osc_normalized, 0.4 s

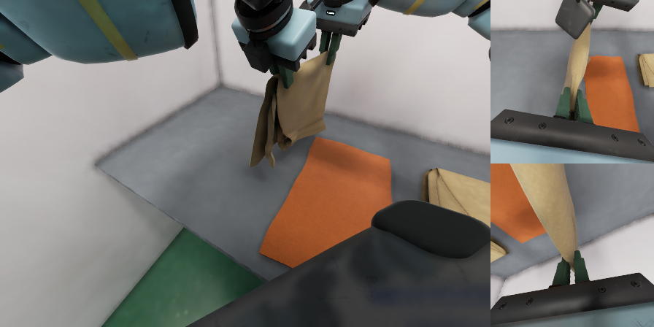R 564 -405 1104, 21 -36 -91, 92 39 6, 9. L 493 -235 1102, 28 -54 -80, -92 -38 -7, 10. Base. Head -23 48. Camera 210 -31 1231, 62 -26 -74, -39 -92 0

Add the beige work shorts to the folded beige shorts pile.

[0.000, 0.000, 0.000, 0.000, 0.000, 0.000, 0.89, 0.000, 0.000, 0.000, 0.000, 0.000, 0.000, 0.90, 0.139, 0.112, -0.286, 0.000, 0.000]
